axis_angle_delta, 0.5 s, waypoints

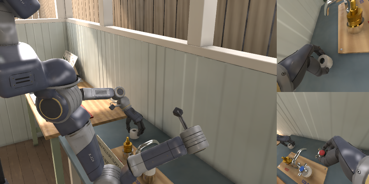R 481 -347 220, 8 71 -70, 99 -11 0, 12, tips 14 28 124, 15 64 125, 6 45 62, -10 43 55, -22 42 51. L 619 68 43, 0 0 -100, -32 95 0, 46, tips 15 -15 124, 24 -76 125, 6 -76 125, -10 -41 57, -21 -41 52. Base. Camera -198 -841 740, 64 69 -35, 73 -68 0

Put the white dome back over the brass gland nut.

right position: 0.0 0.0 0.0; gripper: 0.0; thumb: 0.5 3.8 -1.7; index: 0.8 -3.7 -2.0; middle: 0.0 0.0 0.0; ring: 0.0 0.0 0.0; little: 0.0 0.0 0.0
left position: -1.0 -0.7 9.3; rotation: 0.01 -0.01 1.00 18.1; gripper: 3.1; thumb: 0.1 -2.2 -0.4; index: -0.1 1.1 -0.2; middle: 0.0 1.1 -0.3; ring: -0.1 -0.1 -0.1; little: 0.0 -0.1 -0.2
base: 0.0 0.0 0.0
